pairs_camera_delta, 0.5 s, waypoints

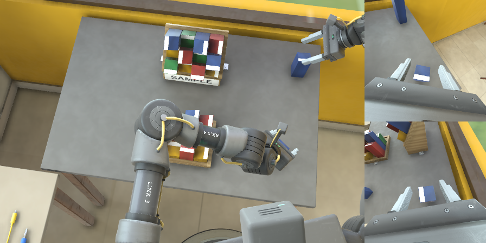R 406 -231 1408, -70 20 68, 9 -93 36, 70. L 308 63 1291, 53 -18 83, 67 69 -27, 70. Base. Camera 1366, 0 -37 -93

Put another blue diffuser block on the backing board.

R: position x=-1 y=+0 z=+0 rotation rx=+0.0 ry=+0.1 rz=+0.0 | L: position x=-2 y=+12 z=+27 rotation rx=+0.0 ry=+0.2 rz=+0.5 | base forward=+0 left=+0 turn_left=+0.0
